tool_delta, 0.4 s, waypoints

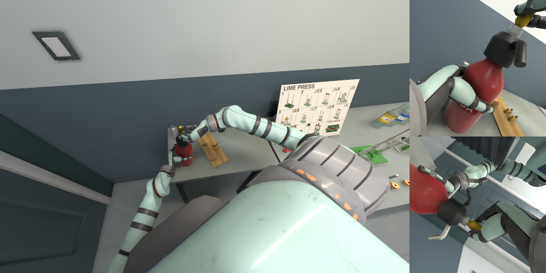R -83 426 330, -85 32 41, -42 2 -91, 6, tips 12 26 104, 13 52 106, 5 37 53. L -75 571 328, 79 27 56, 58 0 -82, 73, tips 12 -2 106, 19 -88 102, 6 -87 106. Base. Head -36 52. Camera 668, 2 81 59, 100 -3 0

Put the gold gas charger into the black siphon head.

R500500498500500500518t501485500i499514500m500499504 L497500501500500500485t499465497i499518503m499519499 B500500500 E500500
